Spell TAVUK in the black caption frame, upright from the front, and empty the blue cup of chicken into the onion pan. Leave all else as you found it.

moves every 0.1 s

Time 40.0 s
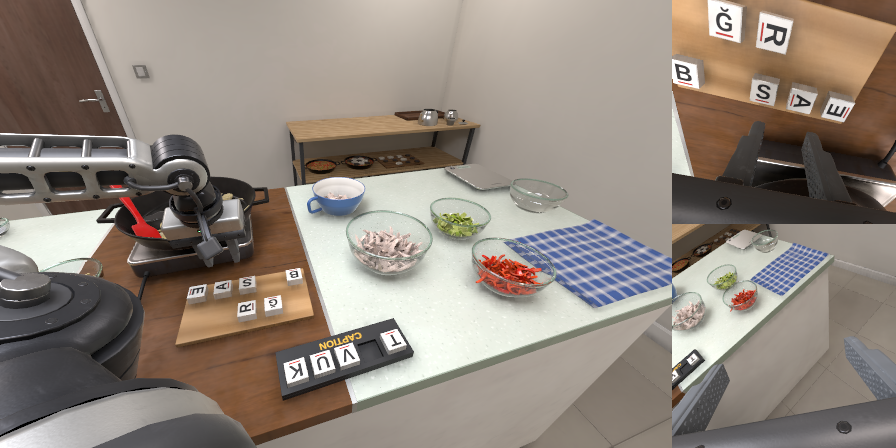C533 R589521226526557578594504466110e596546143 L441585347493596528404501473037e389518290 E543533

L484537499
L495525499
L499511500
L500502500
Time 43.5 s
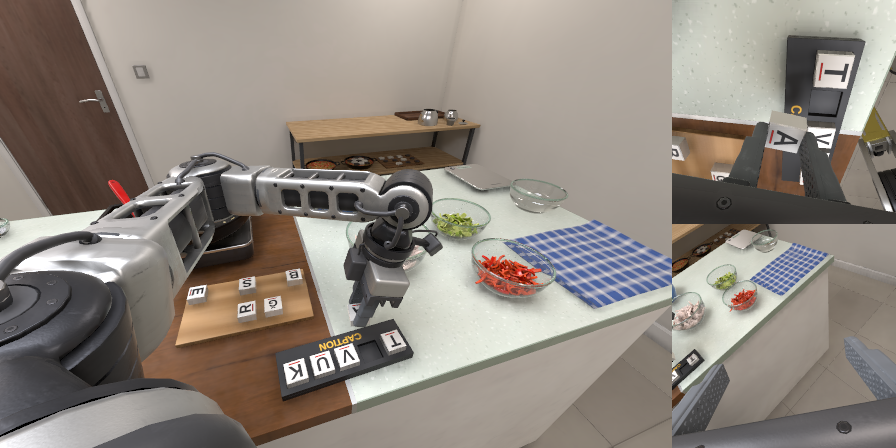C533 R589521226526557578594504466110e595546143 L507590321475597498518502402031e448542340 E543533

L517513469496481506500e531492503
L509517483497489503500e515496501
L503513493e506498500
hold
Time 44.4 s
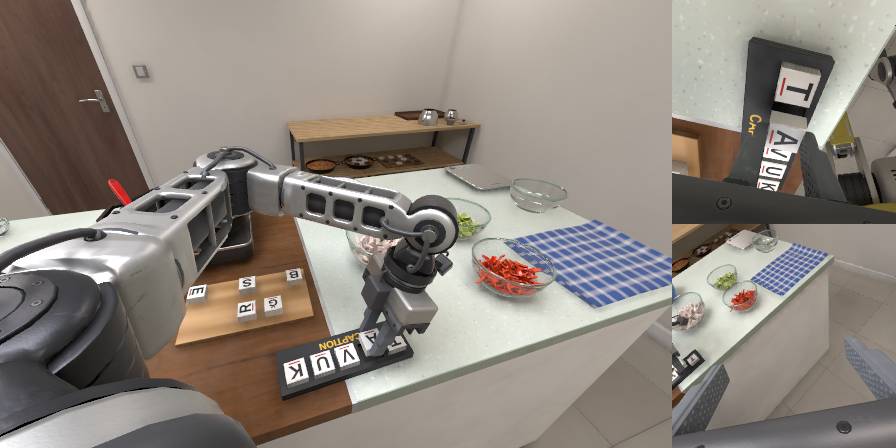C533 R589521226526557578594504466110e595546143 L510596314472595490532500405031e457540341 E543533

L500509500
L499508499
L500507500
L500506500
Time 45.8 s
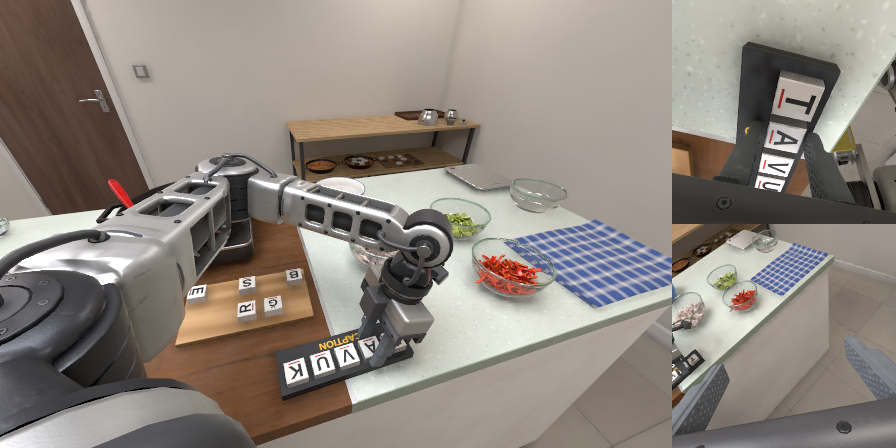C533 R589521226526557578594504466110e595546143 L510601314473596491532500405036e457542340 E543533

L500476501
L501463503501500499500
L501454508502500498500e496473502
L501451523505499494500e488466499
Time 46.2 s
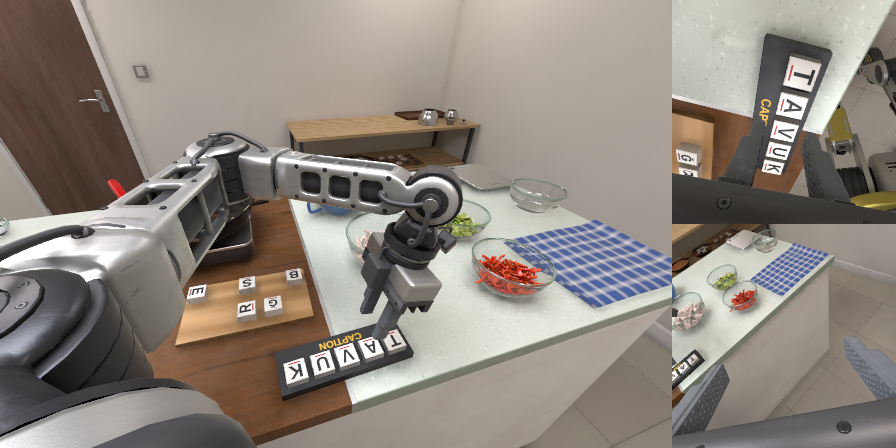C533 R589521226526557578594504466110e595546143 L510584316475597493532502405036e456535341 E543533

L501455540509497490500e476473498
L502470555513496486500e471486496
L503486566515496484500
L502497570515496485500
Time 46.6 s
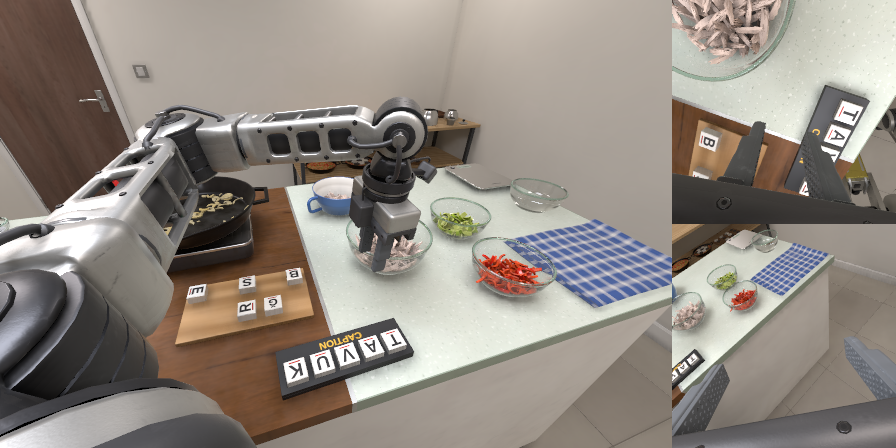C533 R589520226526557578594504466110e596546143 L511573341496599511539512409036e444527339 E543533

L502499571514495486500
L501500571512495488500
L501500571510495490500
L501501571509495491500
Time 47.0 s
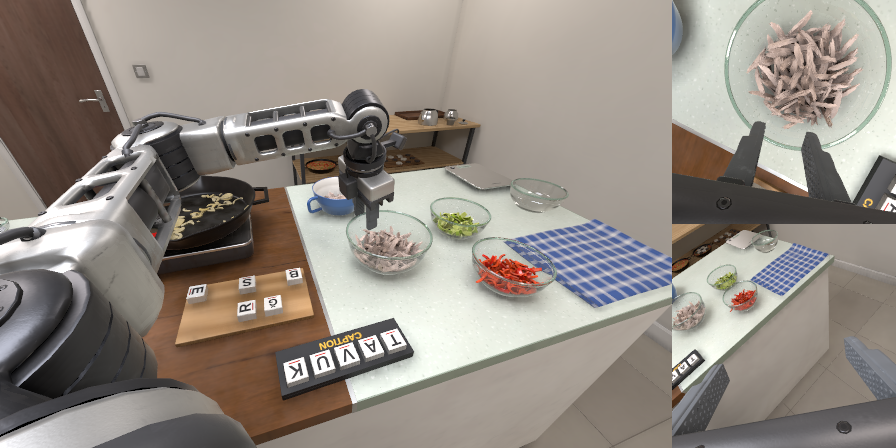C533 R589520226526557578594504466110e596546143 L511572370510596527548519415036e437530338 E543533

L501501570508495492500
L501500570508495492500
L501501570508495491500
L501501570508496489500
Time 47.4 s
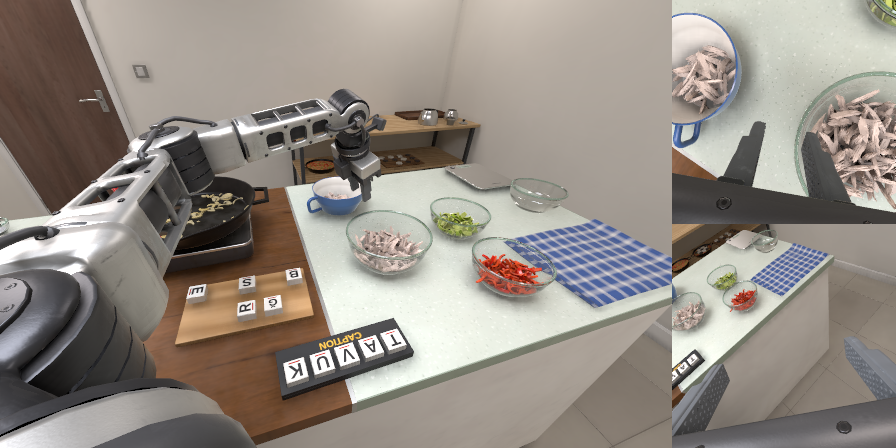C533 R589520226526557578594504466110e596546143 L511572400519591538557521421036e440531339 E543533

L501503569508496488500
L502512565508496488500
L502523556507497490500
L502529536505498494500
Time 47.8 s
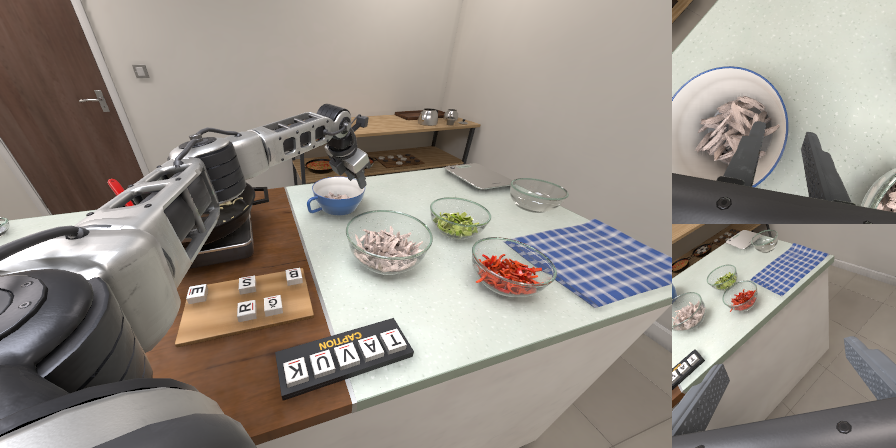C533 R589520226526557578594504466110e596546143 L511578425531583547564519426036e451535341 E543533

L501529516
L502519504501499499500
hold
hold
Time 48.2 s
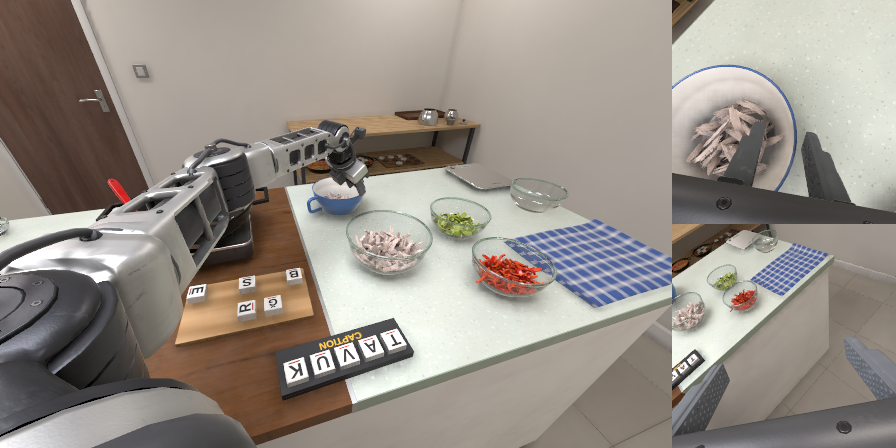C533 R589520226526557578594504466110e596546143 L511584428531582549565519426036e454539341 E543533

hold
hold
hold
L501508497
L502516494500501499500
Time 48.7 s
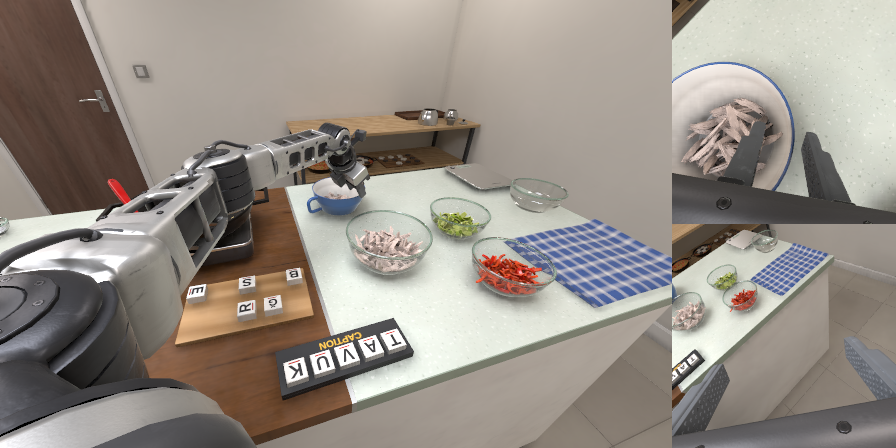C533 R589520226526557578594504466110e596546143 L512586427531582549565519426036e454539341 E543533

L502518495
L500515499
L499514501
L499513501
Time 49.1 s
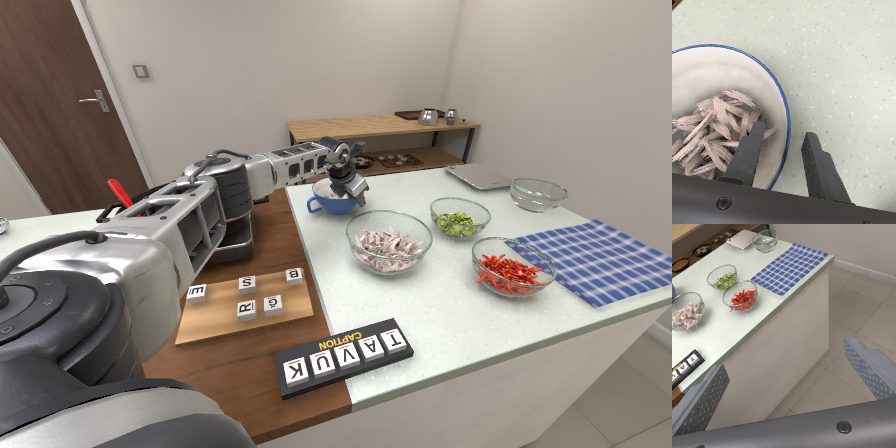C533 R589520226526557578594504466110e596546143 L512593426532581548565519426036e453542340 E543533

L499508501
hold
hold
L500500500500500500464
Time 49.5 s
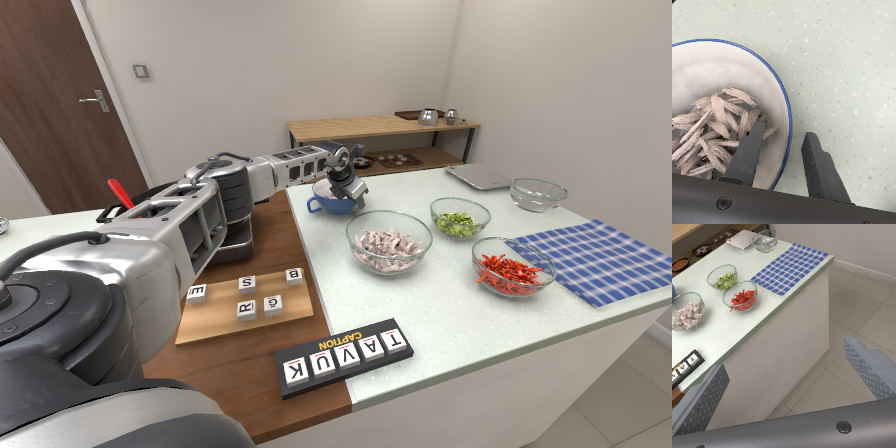C533 R589520226526557578594504466110e596546143 L512594426532581549565519426034e453543340 E543533

hold
hold
hold
hold
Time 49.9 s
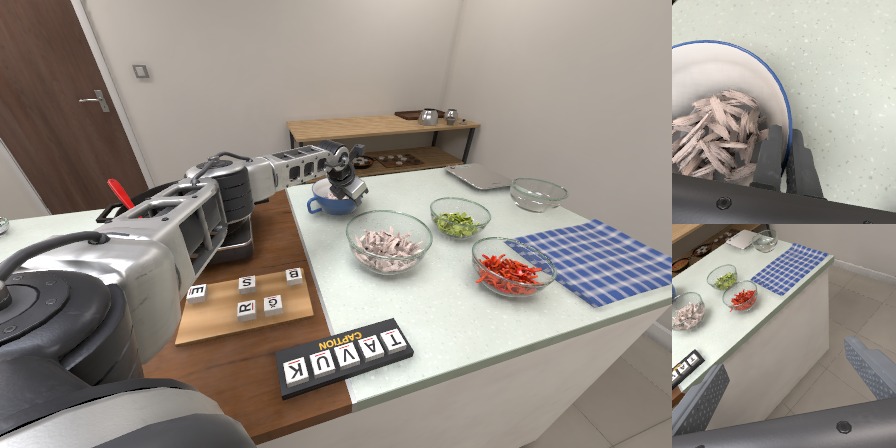C533 R589520226526557578594504466110e596546143 L512594426532581549564519426007e453543340 E543533

hold
hold
L499492499500499500500
L498482498500498500500
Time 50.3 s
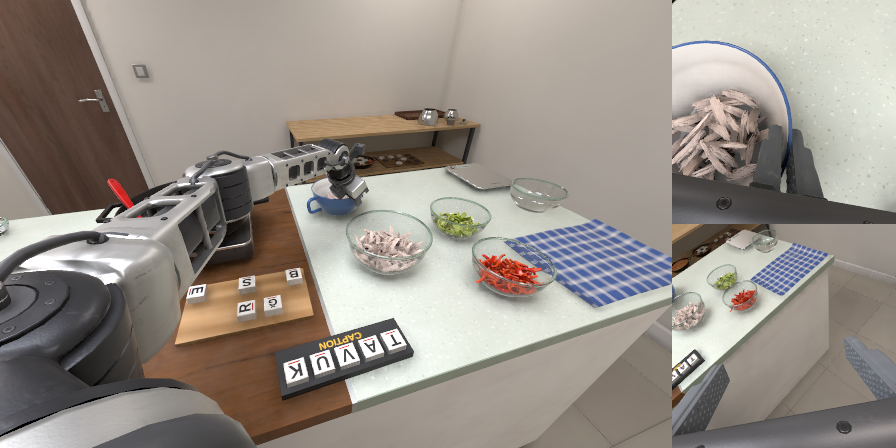C533 R589520226526557578594504466110e596546143 L511592426532582548565518426007e453543340 E543533

L492469494501495500500
L485462488501493501500
L479456485501491501500
L478453483500490500500
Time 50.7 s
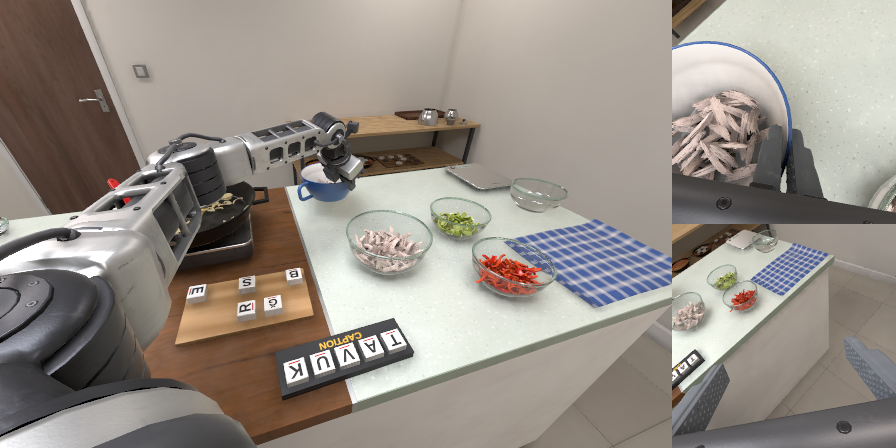C533 R589520226526557578594504466110e596546143 L505576421525582552573519434007e444537339 E543533

L478452483500490500500
L477452482500490500500
L476453482500489500500
L475455481500488499500e480485492
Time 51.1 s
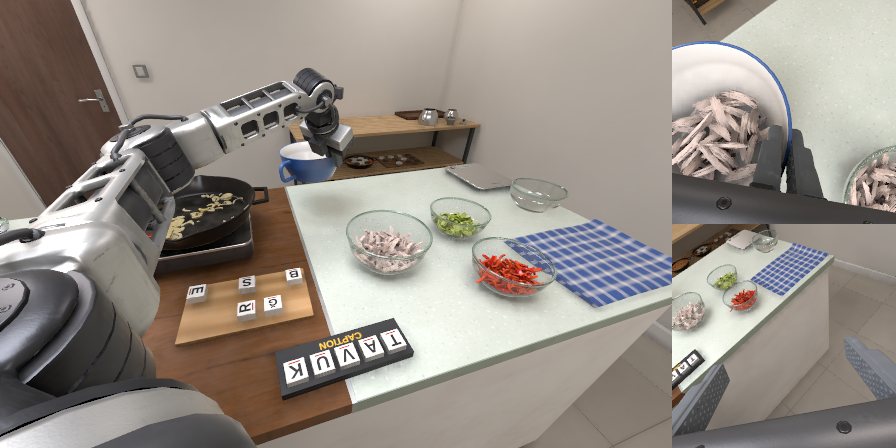C533 R589520226526557578594504466110e596546143 L495557413518582555583518447007e434531337 E543533

L472458478499487497500
L469463476498486494500
L466474474496485491500
L465484474495484487500
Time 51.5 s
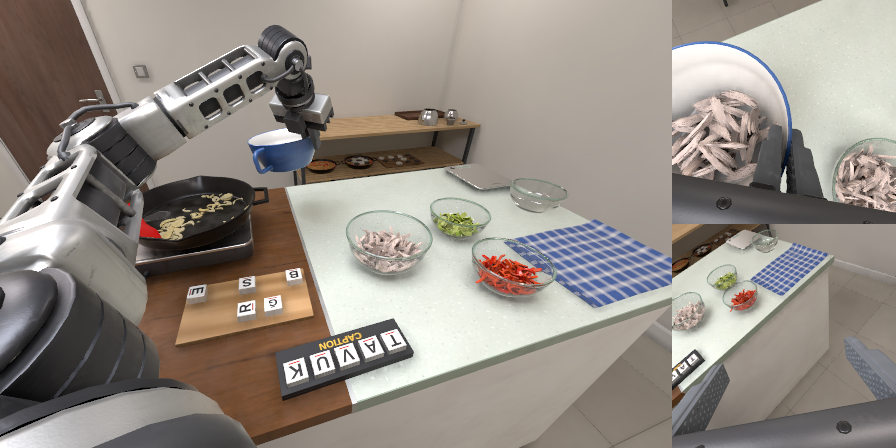C533 R589521226526557578594504466110e595546143 L482544403515582555594506465007e423528332 E543533

L465492475495485485500
L465496476495486484500
L467499478496487484500
L470500481497488484500
